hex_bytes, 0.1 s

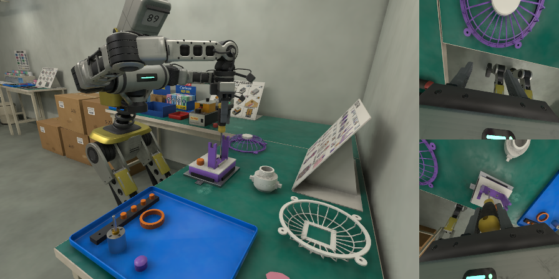R 50 167 716, 1 100 0, 12 0 -99, 33. L 82 278 1062, 0 100 0, -51 0 -86, 70. Base. Camera 375, 1 33 94, 100 -3 0

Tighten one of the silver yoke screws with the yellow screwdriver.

8057F98008137EFA8AFFF8008008008008008005D1800800800
